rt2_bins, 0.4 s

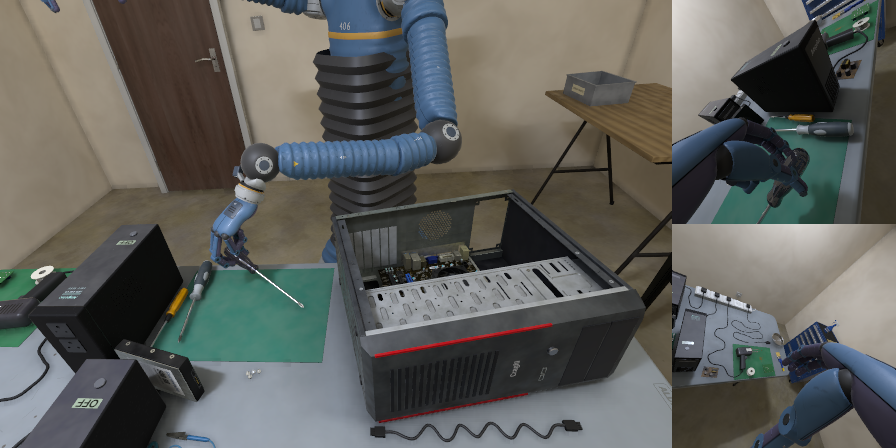R 870 12 627, 0 0 -100, 100 0 0, 116, tips 15 -27 139, 23 111 142, 6 111 142, -11 112 137. L 838 391 86, 1 -11 -99, -99 -15 0, 29, tips 15 -21 145, 23 -65 142, 6 -65 142, -9 -36 58. Camera 1057 1096 598, -50 -67 -55, -76 64 -9

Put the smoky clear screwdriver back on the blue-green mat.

0 128 128 128 128 128 128 0 128 128 128 128 128 128 128 128 128 128 128 128 130 120 83 180 140 129 226 128 128 128 128 128 128 128 128 128 128 128 128
